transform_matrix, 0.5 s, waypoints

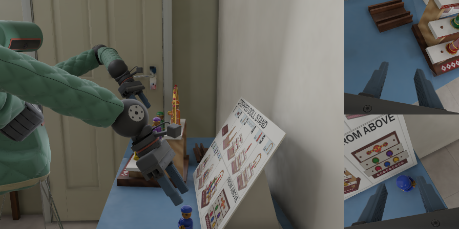R 412 -801 121, 45 -34 -83, -61 -79 0, 50. L 560 -106 186, 36 -59 -73, -85 -52 0, 44. Camera 118 -1446 468, 38 90 -22, 92 -40 -1
right matrix: 0.653 -0.612 0.446 0.412 -0.506 -0.791 -0.345 -0.801 0.564 -0.001 -0.826 0.121; gripper: 0.050
left matrix: 0.376 -0.853 0.361 0.560 -0.621 -0.521 -0.586 -0.106 0.688 -0.003 -0.726 0.186; gripper: 0.044

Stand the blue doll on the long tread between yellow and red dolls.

right matrix: 0.651 -0.623 0.433 0.423 -0.518 -0.782 -0.346 -0.810 0.554 0.001 -0.832 0.085
left matrix: 0.376 -0.854 0.361 0.561 -0.620 -0.521 -0.586 -0.107 0.689 -0.003 -0.725 0.185
